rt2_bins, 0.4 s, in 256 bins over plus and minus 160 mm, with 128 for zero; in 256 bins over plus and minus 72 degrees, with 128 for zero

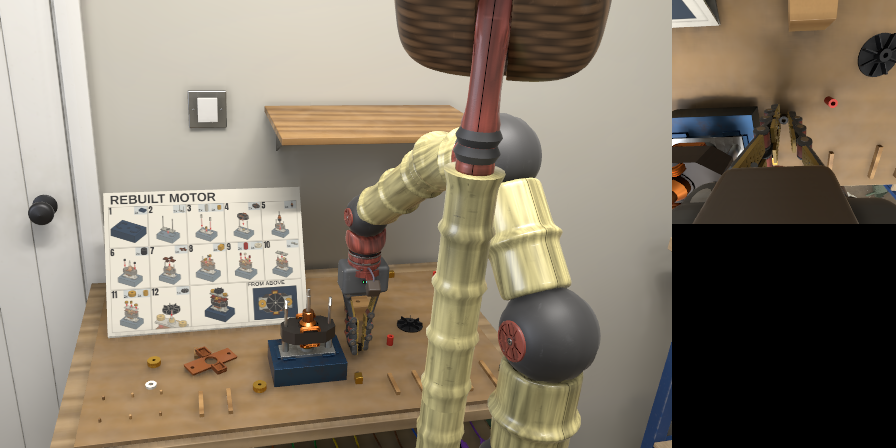R 534 -18 39, 0 0 -100, -20 -98 0, 12. Base. Camera -439 520 766, 83 -40 -39, -42 -91 5

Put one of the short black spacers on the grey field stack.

0 140 150 197 128 128 128 247 128 128 128
